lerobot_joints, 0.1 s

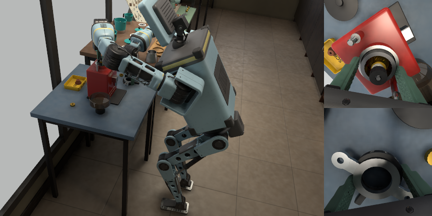R joints 128 44 -110 115 -93 73 26, 459 -191 780, 0 1 -100, 71 -70 -1, 79. L joints 142 5 -96 66 110 -94 106, 567 1 995, 0 1 -100, -70 71 0, 65. Torso joints 329. Base. Camera -56 1448 1837, 13 -79 -59, -97 -23 9
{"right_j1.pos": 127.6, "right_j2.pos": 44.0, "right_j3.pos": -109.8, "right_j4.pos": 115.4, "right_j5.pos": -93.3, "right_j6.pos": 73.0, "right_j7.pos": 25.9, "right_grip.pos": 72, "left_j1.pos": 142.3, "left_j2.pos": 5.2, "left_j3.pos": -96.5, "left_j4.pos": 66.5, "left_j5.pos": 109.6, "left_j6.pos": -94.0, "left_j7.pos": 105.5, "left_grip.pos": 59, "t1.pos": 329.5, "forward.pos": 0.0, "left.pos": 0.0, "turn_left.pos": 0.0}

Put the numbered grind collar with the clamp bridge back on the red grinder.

{"right_j1.pos": 131.7, "right_j2.pos": 44.9, "right_j3.pos": -107.9, "right_j4.pos": 116.7, "right_j5.pos": -88.9, "right_j6.pos": 76.1, "right_j7.pos": 25.4, "right_grip.pos": 63, "left_j1.pos": 144.0, "left_j2.pos": 4.8, "left_j3.pos": -97.1, "left_j4.pos": 65.4, "left_j5.pos": 111.3, "left_j6.pos": -94.5, "left_j7.pos": 104.9, "left_grip.pos": 65, "t1.pos": 328.4, "forward.pos": 0.1, "left.pos": 0.0, "turn_left.pos": 0.0}
